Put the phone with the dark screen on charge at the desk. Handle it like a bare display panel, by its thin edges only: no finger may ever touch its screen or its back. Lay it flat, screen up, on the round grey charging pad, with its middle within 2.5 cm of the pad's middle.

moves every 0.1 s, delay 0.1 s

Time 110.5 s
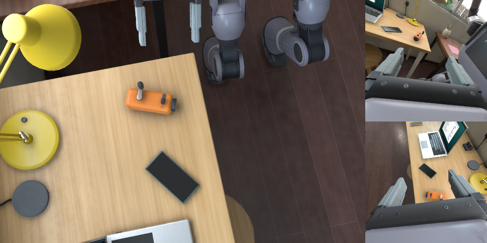C578 R492683323503558419402486486094e443682411 L610718317402517503498472596094e685736378

hold
R500502500 L500502500
R500508500e500508500 L500508500e500508500
R500515500e500516499 L500516500e500516500
R500522500e500521501 L500522500e500522500
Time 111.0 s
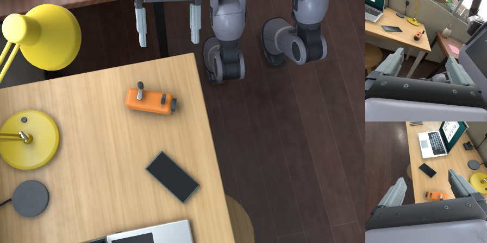C578 R492685323503558419402486486094e443683411 L610721318402518503498472596094e684737379

R500527500e501523504 L500526500e500524501
R500526500e500524503 L500526500e500524501
R500523500e500523500 L500524500e500523500
R500522500e500523500 L500522500e500522500
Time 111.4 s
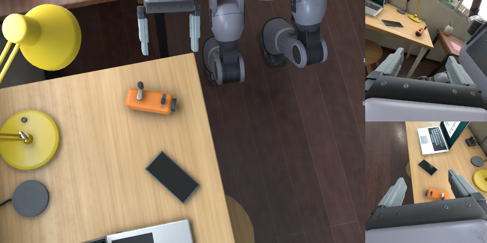C578 R492696323503558419402486486094e443693412 L610732317402517503498472596094e684747379

R500522500e500522500 L500522500e500522500
R500522500e500522500 L500522500e500522500
R500522500e500522500 L500522500e500522500
R500519500e499522498 L500519500e500521499
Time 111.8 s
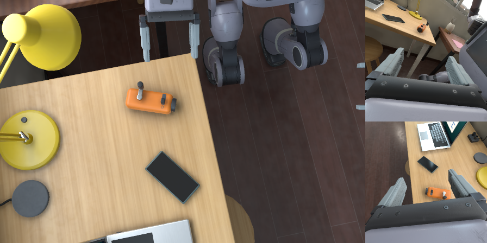C578 R492705323503558419402486486094e443702412 L610741318402517503498472596094e684757379

R500513500e499519495 L500513500e500518498
R500506500 L500506500
hold
hold
